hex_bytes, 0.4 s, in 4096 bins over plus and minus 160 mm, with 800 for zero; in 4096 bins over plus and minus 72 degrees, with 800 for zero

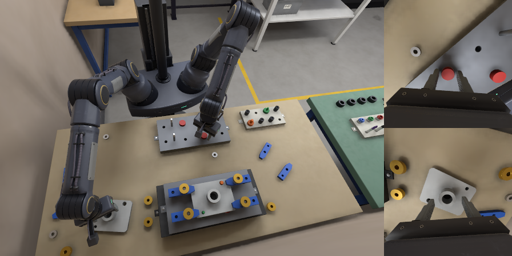R -274 768 69, 0 100 0, -89 0 -46, 68. L 103 787 416, 0 100 0, -83 0 56, 44. Base. Camera 833, 5 87 50, 100 -6 0

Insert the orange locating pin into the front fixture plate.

8048008028008008006277E47DF5E5800800800998800800800
